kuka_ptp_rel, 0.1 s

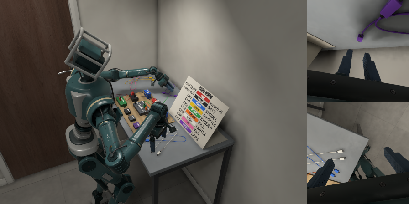R joints 113 102 -89 129 -78 111 -97, 259 -417 205, -1 1 -100, -81 -58 0, 110. L joints 58 33 -50 65 -104 52 154, 683 194 66, 55 -48 -68, 66 75 -1, 25. Torso joints 394. Base. Camera -169 -1259 1109, 35 74 -57, 90 -43 -1

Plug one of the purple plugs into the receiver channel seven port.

R: PTP_REL {A1 0.04, A2 0.00, A3 0.05, A4 0.08, A5 0.06, A6 0.05, A7 0.09}
L: PTP_REL {A1 -0.40, A2 -1.25, A3 0.05, A4 -2.42, A5 0.66, A6 -0.95, A7 -2.35}
